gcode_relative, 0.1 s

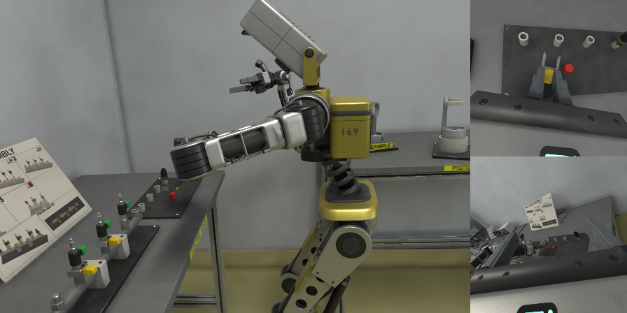R 352 -305 348, 77 63 -7, 58 -74 -34, 110. L 482 97 71, 72 -7 -69, -9 -100 0, 15. Base. Camera -28 1153 472, 26 -93 -27, -96 -25 -7

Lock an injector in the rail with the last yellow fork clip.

T2 G91 G1 X-5.4 Y24.0 Z0.9 A0.2 B-0.2 C0.8 S0.0
